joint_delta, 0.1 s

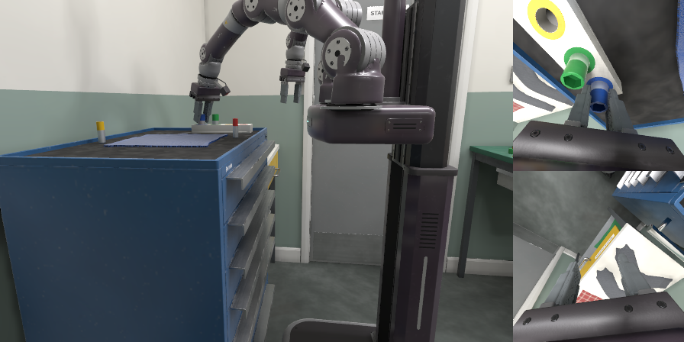R joints 58 -6 18 124 3 36 -15, 223 -432 1070, 10 -9 -99, 71 70 0, 60. L joints -40 47 12 59 0 40 0, 527 -200 1010, 28 -23 -93, 64 77 1, 26. Torso joints 737. Base. Camera 154 925 1071, 15 -97 -21, -99 -15 -1

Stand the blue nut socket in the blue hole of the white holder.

L500500499500500502499516 B500500500
